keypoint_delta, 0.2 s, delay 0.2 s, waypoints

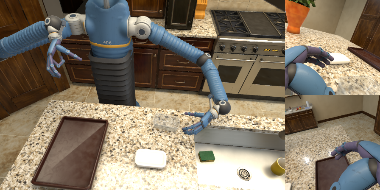R -356 595 760, 66 63 -41, -59 8 -81, 116, tips 15 -27 139, 24 111 142, 6 111 142, -9 31 71. L 254 933 680, -90 40 16, 24 16 96, 116, tips 15 27 139, 23 -111 142, 6 -111 142, -11 -112 137. Camera 1024, 0 72 69, 100 0 0

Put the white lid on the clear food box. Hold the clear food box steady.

R560551448492511522512505508t500500500i499500500r500500500 L500501499500499500500500500
